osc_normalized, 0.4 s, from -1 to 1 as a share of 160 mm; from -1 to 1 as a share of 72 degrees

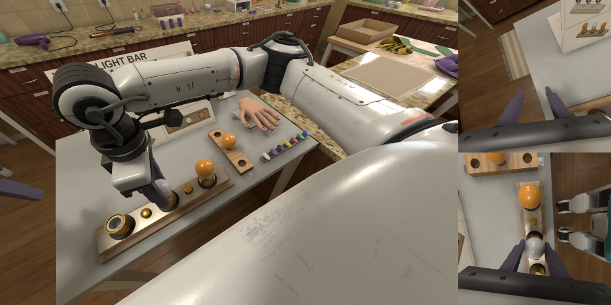R 370 7 961, 0 0 -100, -98 21 0, 51. L 500 279 990, 33 7 -94, -17 -98 -14, 57. Base. Head -32 52. Camera 134 -40 1332, 53 -33 -78, -53 -85 0

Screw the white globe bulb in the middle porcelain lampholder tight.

[0.000, 0.000, 0.000, 0.000, 0.000, -0.317, 0.29, 0.000, 0.000, 0.000, 0.000, 0.000, 0.000, 0.10, 0.000, 0.000, 0.000, 0.000, 0.000]
